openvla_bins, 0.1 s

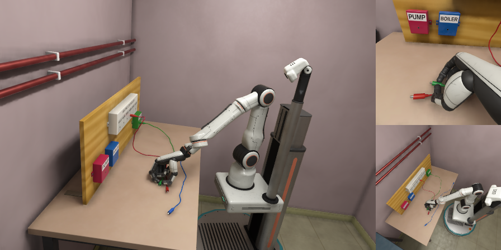R -139 297 1281, -24 96 -16, -95 -20 24, 0, tips 25 51 154, 26 79 156, 9 61 96, -14 58 86, -30 57 77. Base. Camera 757, 12 -92 -37

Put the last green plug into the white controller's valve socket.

128 126 128 128 128 129 0 128 128 128 128 128 128 128 128 127 128 128 127 128 128 127 128 128 128
